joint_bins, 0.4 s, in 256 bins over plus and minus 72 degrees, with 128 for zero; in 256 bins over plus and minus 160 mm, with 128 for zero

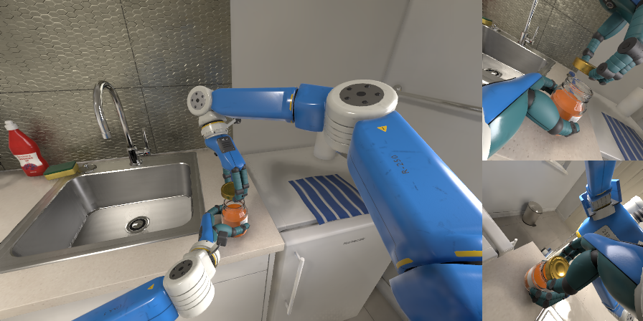R joints 105 48 -94 74 137 -115 -140, 521 -154 200, -1 0 -100, -99 -14 1, 51, tips 16 13 124, 22 79 125, 4 80 125. L joints 45 24 -64 119 -12 -65 144, 512 -157 103, 33 -89 -31, -94 -34 0, 67, tips 15 -8 124, 21 -89 125, 4 -91 125. Torso joints 548. Base. Camera 138 -32 514, 81 -31 -50, -35 -94 0

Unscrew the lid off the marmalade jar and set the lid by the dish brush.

125 129 124 109 144 144 164 97 127 128 128 128 128 128 128 128 128 127 130 129 131 129 127 128 255 128 143 128 128 117 128 128 118 128 128 128 128 128
